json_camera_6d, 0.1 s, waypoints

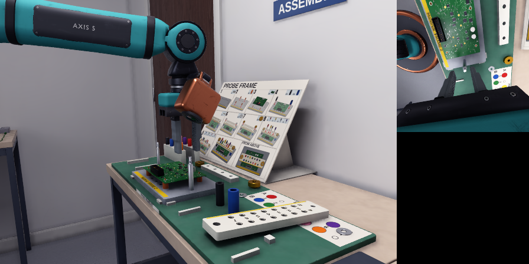R -25 33 687, 3 99 16, 88 -10 46, 34. Camera 265, -3 -99 -16
{"arm": {"position": [-0.025, 0.033, 0.687], "rotation": [-0.467, -0.129, 0.874, 0.883, -0.102, 0.457], "gripper": 0.034}}

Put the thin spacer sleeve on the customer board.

{"arm": {"position": [0.033, 0.073, 0.642], "rotation": [-0.465, -0.128, 0.876, 0.885, -0.105, 0.454], "gripper": 0.034}}
